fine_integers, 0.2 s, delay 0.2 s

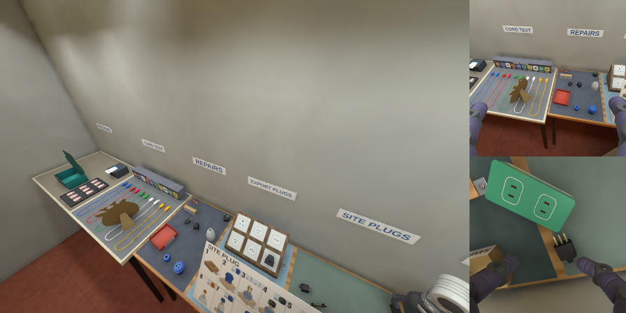R 186 -620 71, 1 -21 -98, 83 55 -11, 62, tips 0 -40 146, 0 39 147. L 264 534 555, 80 -33 -50, -38 -92 -1, 126, tips 0 75 146, 0 -74 147. Base. Camera 101 -9 805, 84 -9 -54, -11 -99 0
18566,-61979,7069,14195,26638,-2716,6231,0,-3977,14575,0,3913,14674,26357,53354,55482,25138,-5065,14571,12610,0,7456,14601,0,-7409,14653,0,0,0

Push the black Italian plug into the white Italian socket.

20030,-62177,8128,7918,28387,-955,6263,0,-3993,14576,0,3890,14675,26345,53337,55492,25135,-5054,14566,12610,0,7456,14601,0,-7409,14653,1,-3,1
